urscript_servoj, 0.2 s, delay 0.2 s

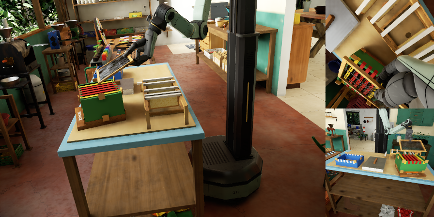R joints -50 22 96 -24 -84 -147, 604 414 1148, 96 20 -21, -20 -5 -98, 1, tips 20 55 146, 30 76 149, 8 75 148, -14 52 67. Torso joints 837. Base. Camera 557 1644 1403, -7 -91 -40, -99 12 -8
servoj([-0.8789, 0.3906, 1.6684, -0.4258, -1.4714, -2.5586])
rq_move(253)
set_thumb([0.020, 0.055, 0.146])
set_index([0.030, 0.076, 0.149])
set_middle([0.008, 0.075, 0.148])
set_ring([-0.014, 0.052, 0.067])
set_torso([0.837])
set_base([0.000, 0.000, 0.0000])

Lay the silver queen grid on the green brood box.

servoj([-0.7622, 0.4762, 1.4974, -0.3485, -1.3498, -2.6382])
rq_move(255)
set_thumb([0.021, 0.063, 0.143])
set_index([0.030, 0.072, 0.148])
set_middle([0.008, 0.072, 0.147])
set_base([0.000, 0.000, 0.0001])
